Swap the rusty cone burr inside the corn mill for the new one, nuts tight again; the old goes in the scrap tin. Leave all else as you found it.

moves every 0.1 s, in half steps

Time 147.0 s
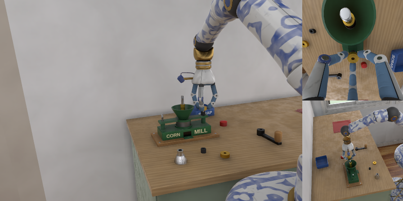C513 R547559470498600500548501588029t500478647i520512647m481512647e557474393

R500498500496618498500i502501500m498501500
R500500500496618498500t500497500m498501500
R500500500496616498500
R500500500496616498500
R500500500496618498500
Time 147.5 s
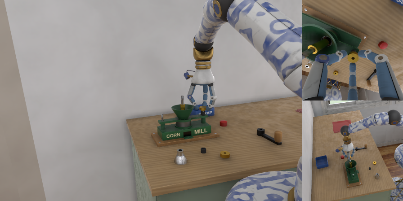C513 R547559470498600500600502500034t500474647i522513647m478513647e550476392

R500500500499618497500
R500500500499618497500
R500502500496618498500
R500504500496616498500
R500504500498608499500
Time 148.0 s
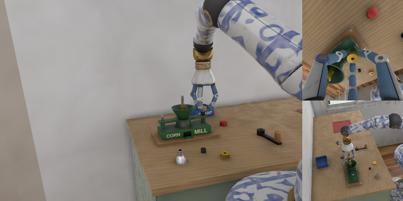C513 R547560471499600500548501412034t500474647i522513647m478513647e544478391

R501502498498570499500
hold
R500500500500504500500
hold
Rt500504500i497498500m502498500
